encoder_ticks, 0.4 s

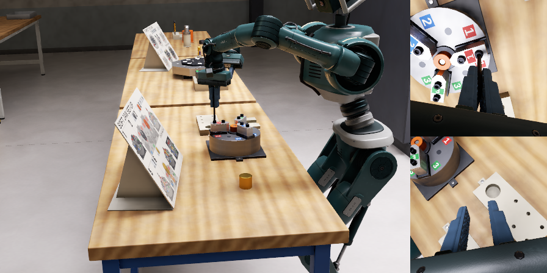R joints 103 91 -101 119 -66 60 -37, 402 -302 199, 31 55 -77, 86 -50 -1, 26. L joints 114 3 -116 79 119 -73 125, 472 -27 181, 0 0 -100, 86 -51 0, 6. Torso joints 373. Base. Camera 672 1836 692, -8 -94 -32, -100 9 -2
3223,3087,903,3405,1298,2730,1623,26,3348,2086,730,2950,3407,1217,3474,6,373,0,0,2048

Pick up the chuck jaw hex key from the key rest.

3223,3087,904,3405,1298,2731,1624,26,3334,2097,751,2957,3382,1205,3350,0,372,0,0,2048
